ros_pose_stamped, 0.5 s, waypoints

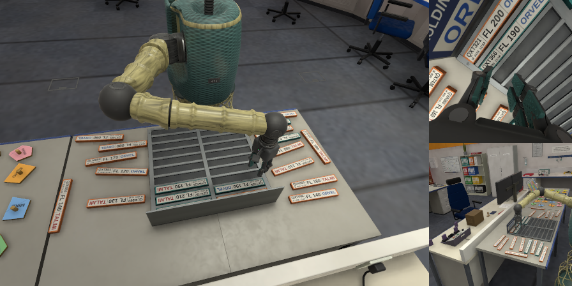R 697 60 84, 0 -1 -100, -93 -36 0, 41. Base. Camera 1127 -271 817, -61 20 -77, 25 97 5
pose: {position: {x: 0.6970, y: 0.0601, z: 0.0838}, orientation: {x: 0.826, y: -0.564, z: 0.004, w: 0.001}}
gripper: {position: 0.0415}
base: {forward: 0.0000, left: 0.0000, turn_left: 0.000}

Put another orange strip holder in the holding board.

pose: {position: {x: 0.6523, y: 0.2287, z: 0.0840}, orientation: {x: 0.948, y: -0.318, z: 0.002, w: -0.001}}
base: {forward: 0.0001, left: 0.0000, turn_left: 0.000}
